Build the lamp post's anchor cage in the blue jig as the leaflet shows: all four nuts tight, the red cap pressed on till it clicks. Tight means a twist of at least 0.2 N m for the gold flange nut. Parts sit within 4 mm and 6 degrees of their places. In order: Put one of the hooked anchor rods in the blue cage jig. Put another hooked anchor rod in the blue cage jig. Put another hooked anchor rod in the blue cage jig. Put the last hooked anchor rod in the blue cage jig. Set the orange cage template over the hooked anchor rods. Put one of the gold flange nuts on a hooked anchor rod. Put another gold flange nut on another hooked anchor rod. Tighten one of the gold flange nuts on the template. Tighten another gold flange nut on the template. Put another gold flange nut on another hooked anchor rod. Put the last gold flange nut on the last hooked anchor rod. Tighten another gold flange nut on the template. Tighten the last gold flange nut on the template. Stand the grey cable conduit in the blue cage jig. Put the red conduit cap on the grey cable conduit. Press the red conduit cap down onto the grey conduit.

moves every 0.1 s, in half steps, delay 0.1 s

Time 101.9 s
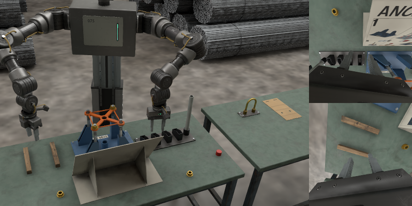C533 R364766568500600500581500442045e331658602 L519755580500600501404500473045e556652615

L535506473500442500500
L520504484499466498500
L508500493497486499500
hold
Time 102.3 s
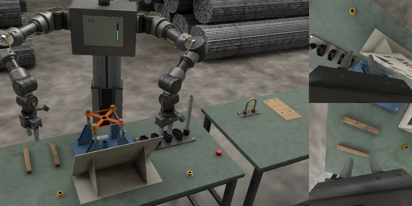C533 R364766568500600500581500442045e331658602 L528756573500600501426500433045e558656616

hold
hold
hold
hold
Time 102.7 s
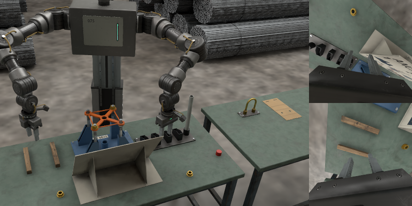C533 R364766568500600500581500442045e331658602 L528756573500600500427500432045e558656616

L500500500
hold
L500502500
hold
L500500500
B501500501
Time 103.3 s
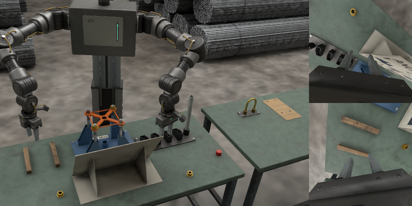C533 R364766568500600500581500442045e331658602 L528757573500600500427500432045e558656616

B508500507
B521500519
R504502494 B536501532
L505508490 B547502542
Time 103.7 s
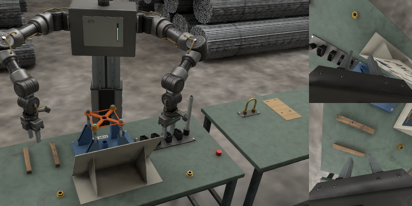C533 R369765561501600499584499445045e334658596 L533755572500600499429500429045e561656615

L507510489 B552502546
B553502546
L501498504 B549502543
B540501537
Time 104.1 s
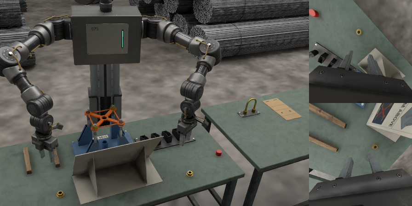C533 R395767528500600501590500457045e352658561 L555757562500600500440500420045e575656611

B527501524
B513500511
R494496506 L493496505
hold
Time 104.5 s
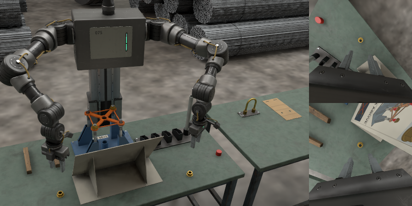C533 R407767516500600501593500463045e365658542 L565757560499600500445500417045e583656610

hold
hold
hold
R507516495500484500500 L504518499500484500500
